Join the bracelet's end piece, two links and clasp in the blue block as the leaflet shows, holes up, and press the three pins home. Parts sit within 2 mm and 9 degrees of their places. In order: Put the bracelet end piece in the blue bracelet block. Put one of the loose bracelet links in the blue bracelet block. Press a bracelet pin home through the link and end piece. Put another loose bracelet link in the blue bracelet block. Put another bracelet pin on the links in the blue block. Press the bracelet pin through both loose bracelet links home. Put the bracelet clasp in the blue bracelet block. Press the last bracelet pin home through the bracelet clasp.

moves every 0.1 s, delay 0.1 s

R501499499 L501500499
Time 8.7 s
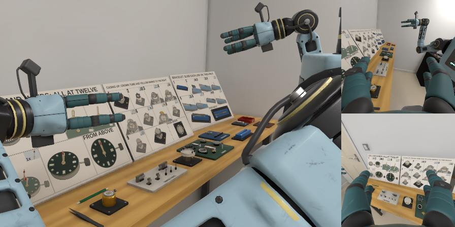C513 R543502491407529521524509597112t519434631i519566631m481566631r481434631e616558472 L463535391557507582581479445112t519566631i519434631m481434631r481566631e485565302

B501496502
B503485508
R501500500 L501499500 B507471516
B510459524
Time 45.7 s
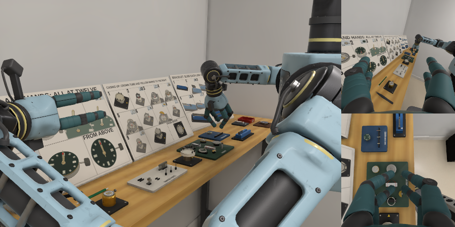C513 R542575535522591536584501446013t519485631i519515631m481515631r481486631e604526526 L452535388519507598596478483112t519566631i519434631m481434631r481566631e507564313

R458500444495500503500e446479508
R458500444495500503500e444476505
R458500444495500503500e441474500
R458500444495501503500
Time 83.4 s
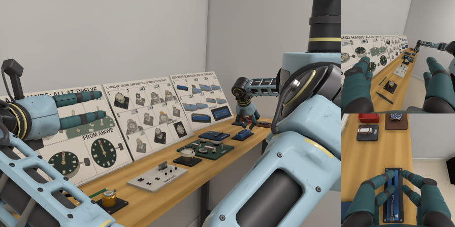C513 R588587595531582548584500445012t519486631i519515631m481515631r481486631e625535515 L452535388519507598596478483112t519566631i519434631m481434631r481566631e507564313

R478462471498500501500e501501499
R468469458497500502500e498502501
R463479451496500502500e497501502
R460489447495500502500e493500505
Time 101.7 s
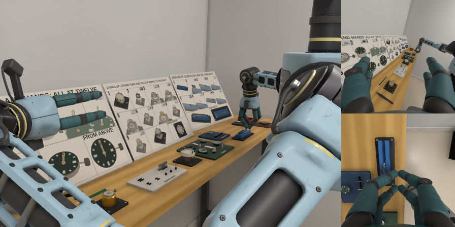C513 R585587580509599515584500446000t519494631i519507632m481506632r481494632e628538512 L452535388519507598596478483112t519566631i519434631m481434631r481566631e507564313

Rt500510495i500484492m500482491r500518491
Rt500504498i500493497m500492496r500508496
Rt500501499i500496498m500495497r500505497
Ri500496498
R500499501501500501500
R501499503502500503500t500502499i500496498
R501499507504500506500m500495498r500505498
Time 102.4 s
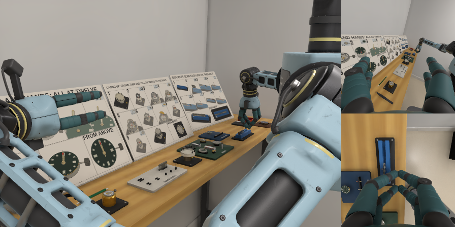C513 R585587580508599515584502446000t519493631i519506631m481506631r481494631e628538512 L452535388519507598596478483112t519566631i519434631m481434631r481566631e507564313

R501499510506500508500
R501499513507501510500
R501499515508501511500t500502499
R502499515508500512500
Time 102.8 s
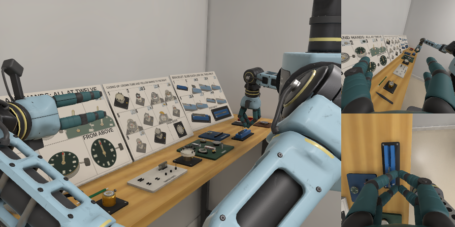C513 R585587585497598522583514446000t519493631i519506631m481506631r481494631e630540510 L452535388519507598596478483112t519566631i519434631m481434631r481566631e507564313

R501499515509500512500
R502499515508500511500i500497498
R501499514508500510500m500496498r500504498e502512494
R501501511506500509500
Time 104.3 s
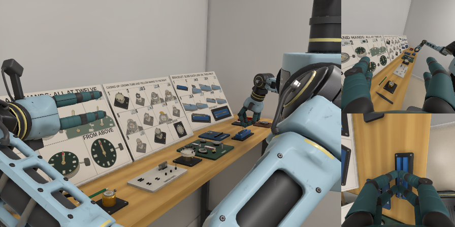C513 R585588593479592534578537449000t519493630i519507630m481506631r481494631e632545507 L452535388519507598596478483112t519566631i519434631m481434631r481566631e507564313

R501503498
hold
R501502498m500497498
R501502499
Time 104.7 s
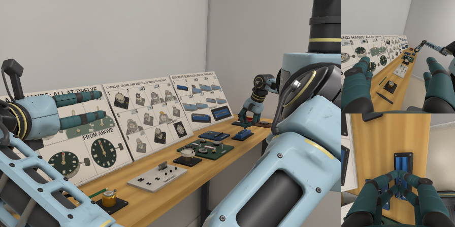C513 R585590593479592534578537449000t519493630i519507630m481506631r481493631e632546507 L452535388519507598596478483112t519566631i519434631m481434631r481566631e507564313

R501502499r500503498
R501503500r500503498
R501504500
R501505500
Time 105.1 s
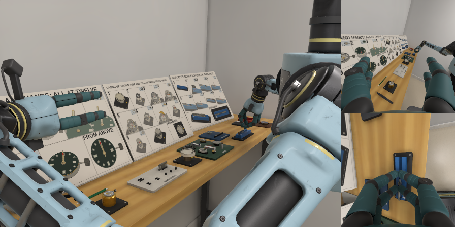C513 R585590593479592534578537449000t519493630i519507630m481506630r481493630e632546506 L452535388519507598596478483112t519566631i519434631m481434631r481566631e507564313

R501506500
R501507500
R501506499
R501506499
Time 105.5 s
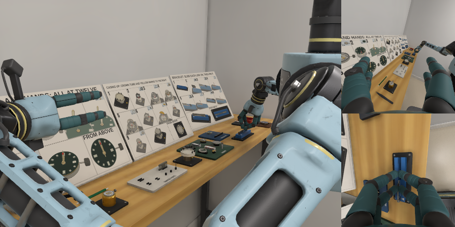C513 R585592593478591534578537449000t519493630i519507630m481506630r481493630e632546506 L452535388519507598596478483112t519566631i519434631m481434631r481566631e507564313

R501507500
hold
hold
Rm500497499
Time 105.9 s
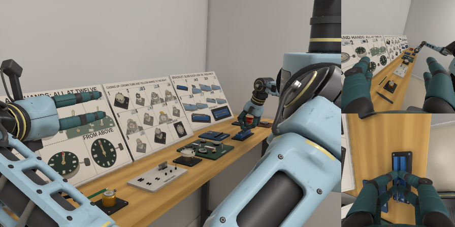C513 R585593593478591534578537449000t519493630i519507630m481506630r481493630e632546506 L452535387519507598596478483112t519566631i519434631m481434631r481566631e507564313

Rr500504499
hold
hold
R501498499
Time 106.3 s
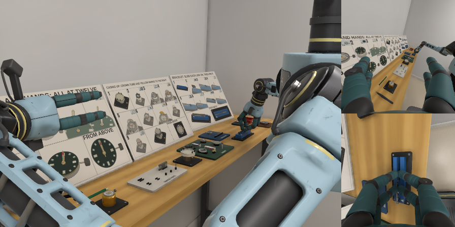C513 R585593593478591534578537449000t519493630i519507630m481506630r481493630e632546506 L452535387519507598596478483112t519566631i519434631m481434631r481566631e507564313

R501492499
R501484499e500500500
R500477499r500504499
R500478498
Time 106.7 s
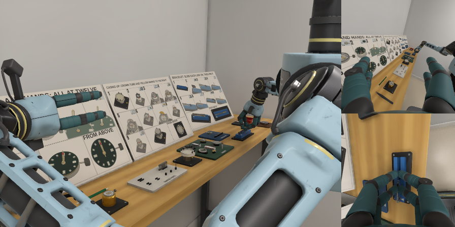C513 R585591593479592534578537449000t519493630i519507630m481506630r481493630e632546506 L452535388519507598596478483112t519566631i519434631m481434631r481566631e507564313

R500483499
R500490499
R501496499
hold
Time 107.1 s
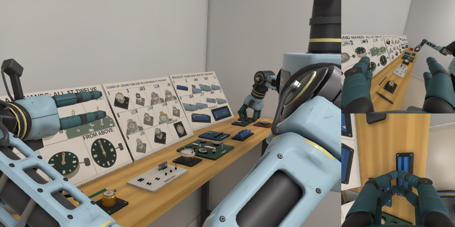C513 R585585593479592534578537449000t519493630i519507630m481506630r481493630e632545507 L452535388519507598596478483112t519566631i519434631m481434631r481566631e507564313

hold
R501499499
R500498499
R500494498t500499499i500500499m500500499r500500499
R497489495501500500500t500494500i500505500m500507500r500493500
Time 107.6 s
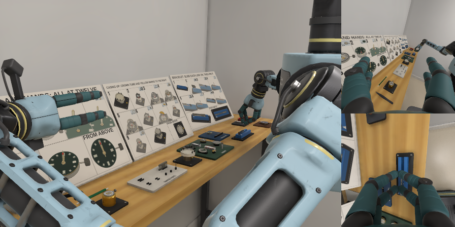C513 R585585593479592534578537449000t519493630i519507630m481507630r481493630e632544507 L452535388519507598596478483112t519566631i519434631m481434631r481566631e507564313

R490482487501500499500t500491501i500509501m500511501r500489501
R481478477501500497500e503498497
R469480464501501495500m500506501r500495501e502499498
R460484455502501493500t500499500m500502500e502497499
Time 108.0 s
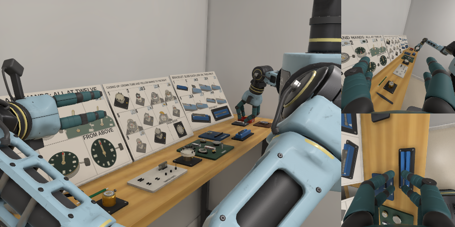C513 R579578586482592536579536449014t519485631i519515631m481516631r481484631e633544506 L452535388519507598596478483112t519566631i519434631m481434631r481566631e507564313

R454490449502501492500m500499500e499495503
R453494446502501492500m500499500r500501500e495492508
R452497446501501492500e490489514
R452499445501501492500i500499500m500499500e483488520
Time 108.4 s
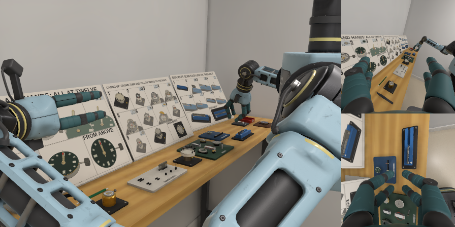C513 R564576568491592539581530449015t519485631i519516631m481516631r481484631e633542508 L452535388519507598596478483112t519566631i519434631m481434631r481566631e507564313

R452498445501501492500r500501500e476486525
R452498445501501492500e469484529
R452499446501501492500t500501500m500499500r500501500e458478533
R452499446501501492500e450475534
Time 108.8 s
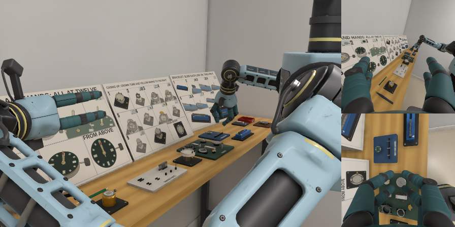C513 R550575552499591541582524449014t519485631i519515631m481515631r481485631e626538514 L452535388519507598596478483112t519566631i519434631m481434631r481566631e507564313

R452499445501501492500
R452498445501501492500
R452499445501501492500
R453499445501501492500
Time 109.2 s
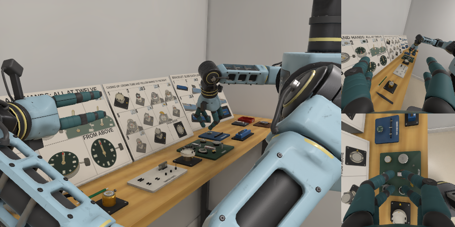C513 R534575533509590544584517448013t519486631i519515631m481515631r481485631e607528525 L452535388519507598596478483112t519566631i519434631m481434631r481566631e507564313

R453499445501501492500
R452499445501501492500
R452500446501501492500e413476483
R453501447501501492500
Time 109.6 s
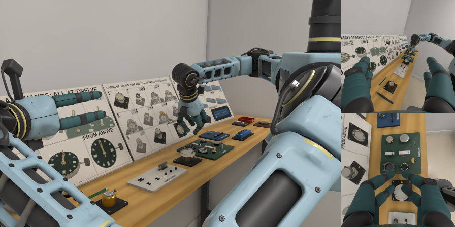C513 R516575512520587546584509447013t519486631i519515631m481515631r481485631e570515525 L452535388519507598596478483112t519566631i519434631m481434631r481566631e507564313

R456505449501501493500
R459509452501501494500e432490463
R465517458501500495500e442496463
R470523466501500496500e452502465
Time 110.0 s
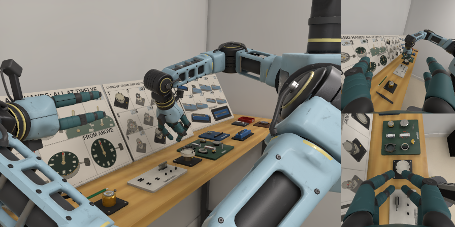C513 R502578496528583547584502446013t519486631i519515631m481515631r481485631e546511513 L451535387519507598596478483112t519566631i519434631m481434631r481566631e507564313

R479527475
R486529484500500499500
R493524492
R497517497
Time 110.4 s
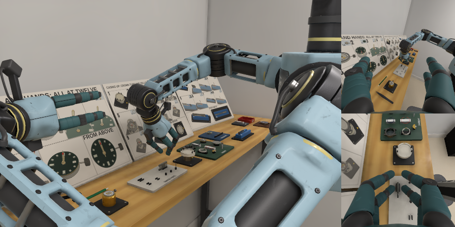C513 R496587489531582548584500446013t519486631i519515631m481515631r481485631e537515505 L451535387519507598596478483112t519566631i519434631m481434631r481566631e507564313

R500509499
hold
hold
hold
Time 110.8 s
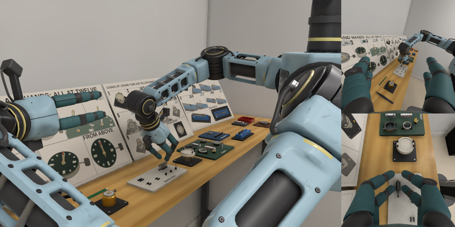C513 R495590488530582548584501446013t519486631i519515631m481515631r481485631e536516505 L451535387519507598596478483112t519566631i519434631m481434631r481566631e507564313

hold
hold
R502500501
R502500502
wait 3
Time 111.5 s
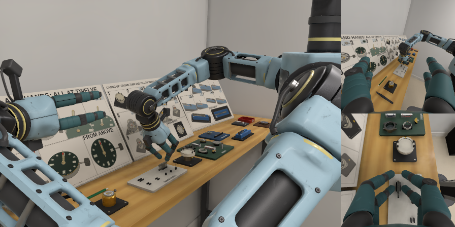C513 R495590489530582548584501446013t519486631i519515631m481515631r481485631e536516505 L452535387519507598596478483112t519566631i519434631m481434631r481566631e507564313

R501505500
R501510500
R501512500500501499500
R501511500
R501507500
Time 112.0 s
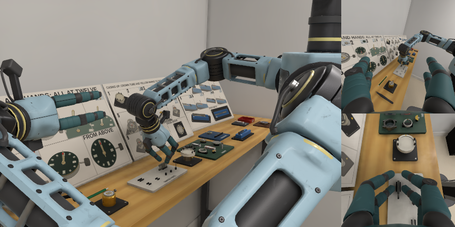C513 R495593489531582548584500446013t519486631i519515631m481515631r481485631e535518504 L452535387519507598596478483112t519566631i519434631m481434631r481566631e507564313

hold
hold
hold
Rt500505500i500494500m500495500r500505500
hold
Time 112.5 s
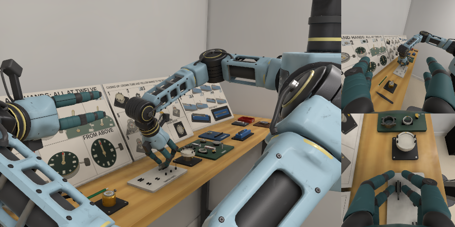C513 R495594489531582548584500445011t519487631i519514631m481514631r481486631e535519504 L452535387519507598596478483112t519566631i519434631m481434631r481566631e507564313

Rt500505500i500494500m500495500r500505500
Rt500505500i500494500m500495500r500505500
Rt500505500i500495500m500498500r500505500
Rt500501500i500498499m500498499r500503499
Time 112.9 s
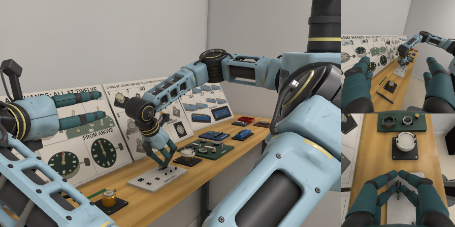C513 R495594489531582548584500445000t519493631i519507632m481510632r481490632e535519504 L452535387519507598596478483112t519566631i519434631m481434631r481566631e507564313

Rt500503498i500494496m500492496r500508496
Rt500501498i500496497m500494497r500505497
Rt500505497i500491495m500489495r500510495
Rt500501499i500497499m500495498r500505498
Ri500497499
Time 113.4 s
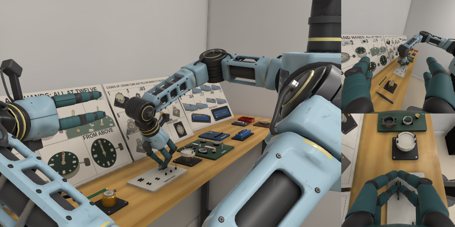C513 R495594489531582548584500445000t519493630i519506630m481510631r481491631e535519504 L451535387519507598596478483112t519566631i519434631m481434631r481566631e507564313

hold
R502498500
R502495500
R502489501
R501484501
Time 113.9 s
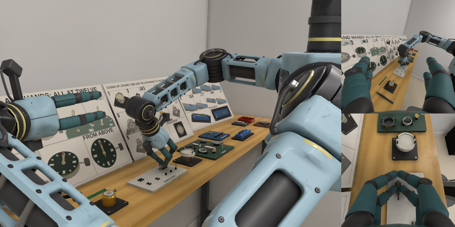C513 R495593489531582548584500445000t519492630i519506630m481510631r481491631e536518504 L451535387519507598596478483112t519566631i519434631m481434631r481566631e507564313

R504476504
R509468509
R518462520
R529463533
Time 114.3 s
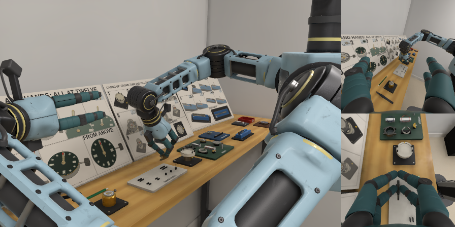C513 R498583492531582548584500445000t519492630i519506630m481510631r481491631e540513508 L451535387519507598596478483112t519566631i519434631m481434631r481566631e507564313

R539471544500500500500
R545481550
R547490553
R547496554e560505525
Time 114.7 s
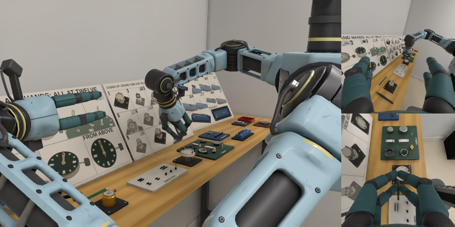C513 R511575508530583547584501446000t519492630i519506630m481510631r481491631e558511520 L452535387519507598596478483112t519566631i519434631m481434631r481566631e507564313

R548499554
R548500554
R549500554
R549500554
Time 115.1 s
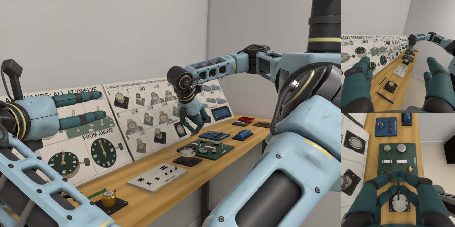C513 R526575527530583547584500446000t519492630i519506630m481510631r481491631e581516527 L452535387519507598596478483112t519566631i519434631m481434631r481566631e507564313

R548500554
R548500554
R548500554
R548500554
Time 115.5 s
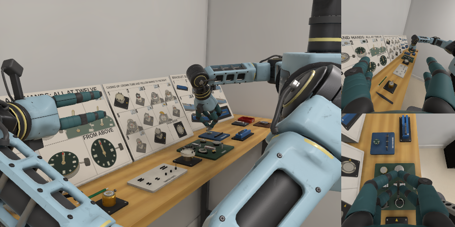C513 R542575546530583547584500445000t519492630i519506630m481510631r481491631e602526526 L452535388519507598596478483112t519566631i519434631m481434631r481566631e507564313

R549499554
R549499554
R549499554
R548500554
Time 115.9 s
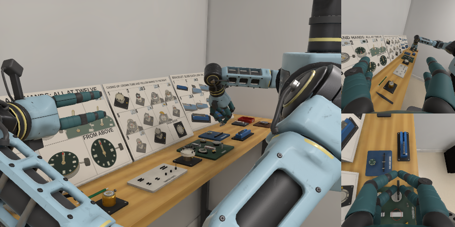C513 R558575565530583547584500445000t519492630i519506630m481510631r481491631e615533521 L452535388519507598596478483112t519566631i519434631m481434631r481566631e507564313

R548500554
R548500553
R547501552
R545505549e506502496
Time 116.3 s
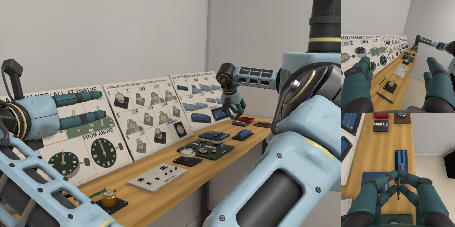C513 R573575584531583546584500445000t519492630i519506630m481510631r481491631e621534518 L452535388519507598596478483112t519566631i519434631m481434631r481566631e507564313

R541511544e503502498
R536517539e500504499
R528522531e498501501
R520526521
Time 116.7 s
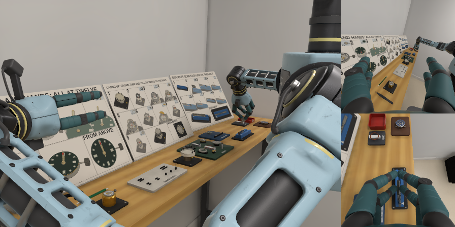C513 R584580597531583547584500445000t519492630i519506630m481510631r481491631e622535517 L452535388519507598596478483112t519566631i519434631m481434631r481566631e507564313

R512525512
R507519505
R503512502
hold
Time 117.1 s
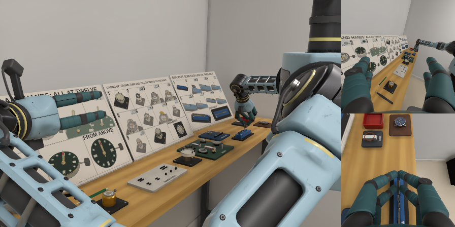C513 R588588602531582547584500445000t519492630i519506630m481510631r481491631e621535518 L452535388519507598596478483112t519566631i519434631m481434631r481566631e507564313

R501501499
hold
hold
hold
hold
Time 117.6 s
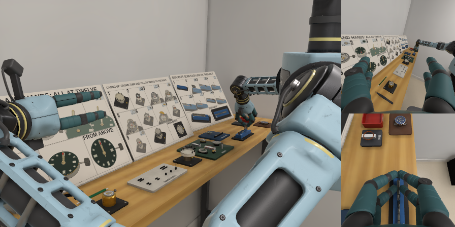C513 R588589602531582548584500445000t519492630i519506630m481510631r481491631e621535518 L452535388519507598596478483112t519566631i519434631m481434631r481566631e507564313

R500499498
hold
hold
R501498498
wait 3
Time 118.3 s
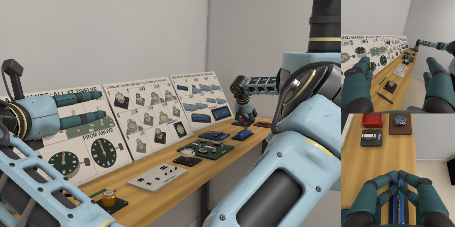C513 R588589602531582548584500445000t519492630i519506630m481510631r481491631e621535518 L452535388519507598596478483112t519566631i519434631m481434631r481566631e507564313

R500502499
R500505499
R500507499
R501507498
R501507498
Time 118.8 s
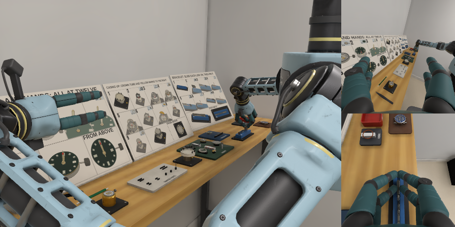C513 R588591602531582548584500445000t519492630i519506630m481510631r481491631e621535518 L452535388519507598596478483112t519566631i519434631m481434631r481566631e507564313

R501506498
hold
hold
hold
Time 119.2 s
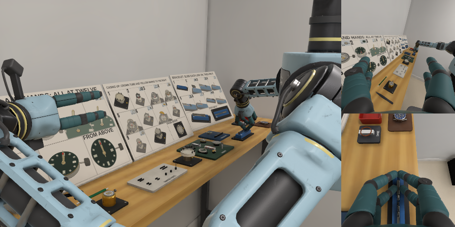C513 R588593602531582548584500445000t519492630i519506630m481510631r481491631e620535518 L452535388519507598596478483112t519566631i519434631m481434631r481566631e507564313

Rr500505498
Rt500499500i500500499m500497499r500502499
Rt500496500i500505500m500502499r500498499
Rt500494501i500508501m500504500r500495500
Rt500494501i500508501m500505500r500495500
hold
Rm500502500
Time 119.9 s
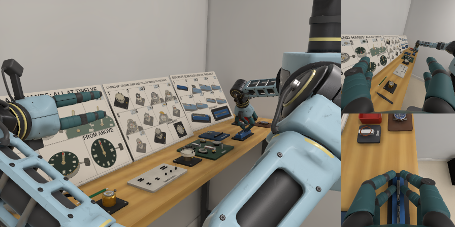C513 R588593602531582548584500445010t519486631i519513631m481514631r481487631e620535518 L452535388519507598596478483112t519566631i519434631m481434631r481566631e507564313

hold
R501499500
R503498502
R506497505
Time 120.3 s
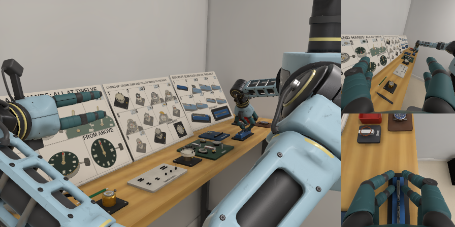C513 R588593602531582548584500446013t519485631i519515631m481515631r481485631e620535518 L452535388519507598596478483112t519566631i519434631m481434631r481566631e507564313

R510496509
R514495511e498503501
R516495508
R515496501
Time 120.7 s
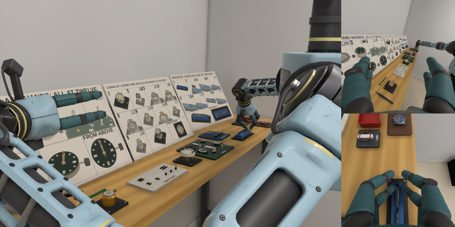C513 R591592605531583547584500445013t519485631i519515631m481515631r481485631e620534518 L452535388519507598596478483112t519566631i519434631m481434631r481566631e507564313

R510498496
R504499493
R499499493500500500500
R497499493
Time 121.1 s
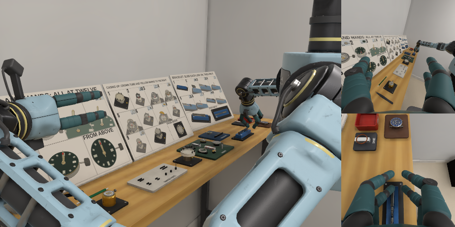C513 R594591605531582548584500446013t519485631i519515631m481515631r481485631e622536517 L452535388519507598596478483112t519566631i519434631m481434631r481566631e507564313

R497499494
R498499495
R499499496
hold
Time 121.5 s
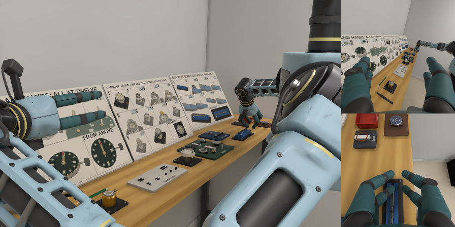C513 R593591603531582548584500446013t519485631i519515631m481515631r481485631e623536516 L452535388519507598596478483112t519566631i519434631m481434631r481566631e507564313

hold
Rr500501500
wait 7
R502495501r500501499
R503489502
R501477500
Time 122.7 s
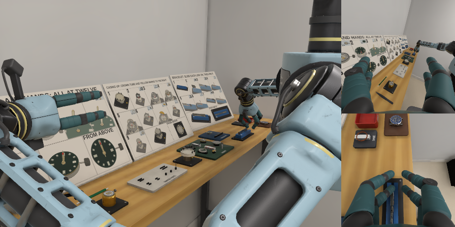C513 R593591603531583547584500446013t519485631i519515631m481515631r481486631e623536517 L452535388519507598596478483112t519566631i519434631m481434631r481566631e507564313

R497468495
R486463481499500501500r500499500e504502497
R476465468498500502500r500499501
R466474456497500502500
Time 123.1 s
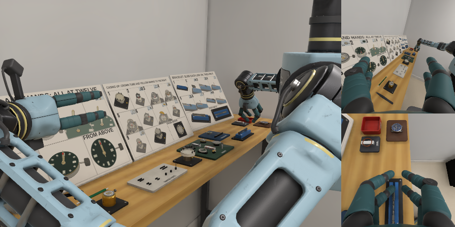C513 R591581600530583547584500446013t519485631i519515631m481515631r481486630e624536515 L452535388519507598596478483112t519566631i519434631m481434631r481566631e507564313

R462483449496500502500
R459492446495500502500e498502501
R458496445495500503500e495502503
R458499445495501503500e491501506
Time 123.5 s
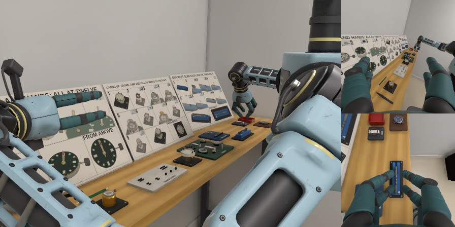C513 R578575583527585544584501446013t519485631i519515631m481515631r481485631e625536515 L452535388519507598596478483112t519566631i519434631m481434631r481566631e507564313

R458500445495501503500e489498508
R458500445495500502500
R458500445495500502500
R458501445495500503500
